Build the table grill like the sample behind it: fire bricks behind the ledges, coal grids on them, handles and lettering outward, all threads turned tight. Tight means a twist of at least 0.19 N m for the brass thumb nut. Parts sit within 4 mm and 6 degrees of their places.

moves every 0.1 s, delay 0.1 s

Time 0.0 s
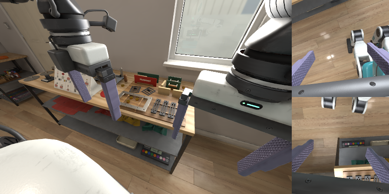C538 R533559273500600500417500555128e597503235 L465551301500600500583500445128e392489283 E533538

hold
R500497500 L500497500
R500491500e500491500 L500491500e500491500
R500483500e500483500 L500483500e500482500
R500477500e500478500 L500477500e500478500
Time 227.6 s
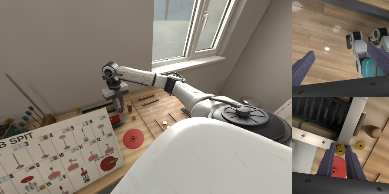C538 R460610356500600500584500554023e533557345 L421551199500600500562500578128e432490125 E448538

R500500500500556500500
R500500500500556500500
R500500500500555500500
R500500500500555500500
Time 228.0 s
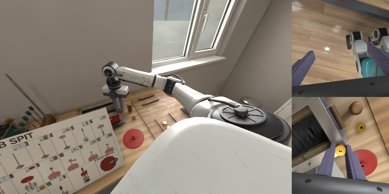C538 R460610356500600500596500473023e532559344 L421551199500600500562500578128e432490125 E448538

R500500500500556500500
R500500500500556500500
R500500500500552500500
R500500500500532500500
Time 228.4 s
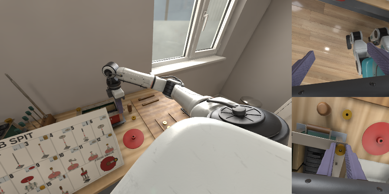C538 R460610355500600500544500410023e532561344 L421551199500600500562500578128e432490125 E448538

R500500500500511500500
hold
hold
R500500500500500500510
hold
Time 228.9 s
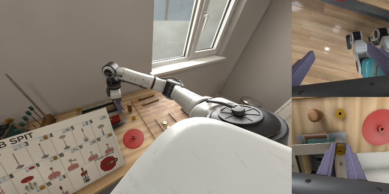C538 R460610356500600500526500404023e531562343 L421551199500600500562500578128e432490125 E448538

hold
hold
R500500500500496500500
R500500500500476500500
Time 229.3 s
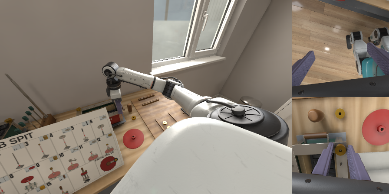C538 R460610355500600500529500404033e531562343 L421551199500600500562500578128e432490125 E448538

R500500500500455500500
R500500500500446500500
R500500500500444500500
R500500500500444500500
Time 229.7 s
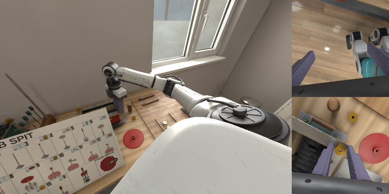C538 R460610355500600500581500441033e532560344 L421551199500600500562500578128e432490125 E448538

R500500500500444500500
R500500500500443500500
R500500500500443501500
R500500500500444500500
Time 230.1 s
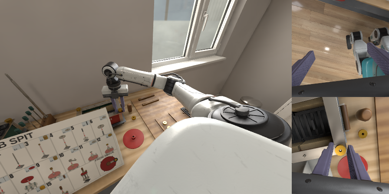C538 R460610356500600500597500522033e532558345 L421551199500600500562500578128e432490125 E448538

R500500500500444500500
R500500500500443500500
R500500500500443500500
R500500500500444500500
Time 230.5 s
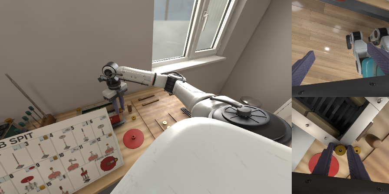C538 R460610355500600500547500588033e533556345 L421551199500600500562500578128e432490125 E448538

R500500500500444500500
R500500500500444500500
R500500500500444500500
R500500500500443500500
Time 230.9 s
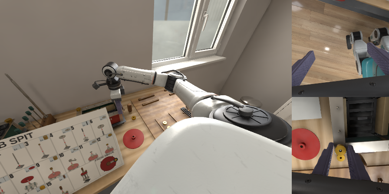C538 R460610356500600500455500589033e533554346 L421551199500600500562500578128e432490125 E448538

R500500500500443500500
R500500500500444500500
R500500500500444500500
R500500500500444500500
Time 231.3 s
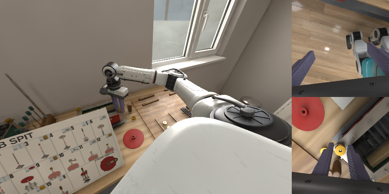C538 R460610355500600500406500534033e534553346 L421551199500600500562500578128e432490125 E448538

R500500500500448500467
R500500500500467500500
hold
hold
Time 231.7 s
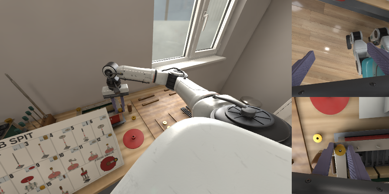C538 R460610355500600500404500474033e534551346 L421551199500600500562500578128e432490125 E448538

R500500500500500500500
hold
R500500500500504500500
R500500500500524500500
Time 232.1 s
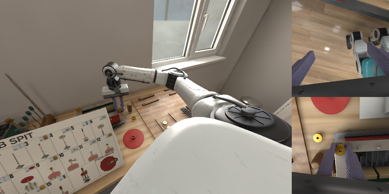C538 R460610355500600500403500474023e534551346 L421551199500600500562500578128e432490125 E448538

R500500500500545500500
R500500500500554500500
R500500500499556500500
R500500500499557500500
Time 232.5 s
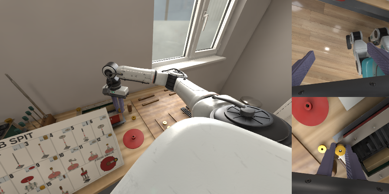C538 R460610355500600500408500539023e534552346 L421551199500600500562500578128e432490125 E448538

R500500500500557500500
R500500500500556500500
R500500500500556500500
R500500500500557500500
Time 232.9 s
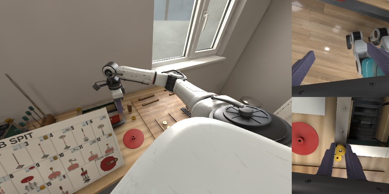C538 R460610355500600500480500598023e533554346 L421551199500600500562500578128e432490125 E448538

R500500500500557500500
R500500500500556500500
R500501500500556500500
R500501499500556500500
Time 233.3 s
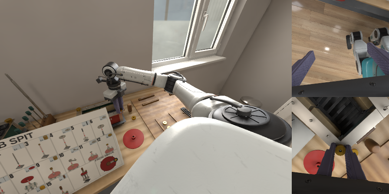C538 R460610356500600500552500585023e533556345 L421551199500600500562500578128e432490125 E448538

R500501499500557500500
R500501499500557500500
R500501499500556500500
R500501499500556500500
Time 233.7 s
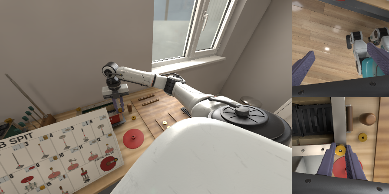C538 R460610356500600500599500516023e533558345 L421551199500600500562500578128e432490125 E448538

R500501499500557500500
R500501499500557500500
R500501499500556500500
R500501499500556500500
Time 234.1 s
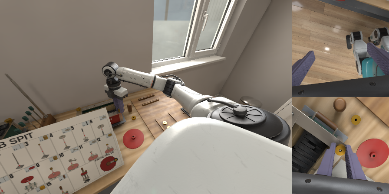C538 R460610356500600500570500428023e532560344 L421551199500600500562500578128e432490125 E448538

R500501499500552500500
R500501499500533500500
hold
hold
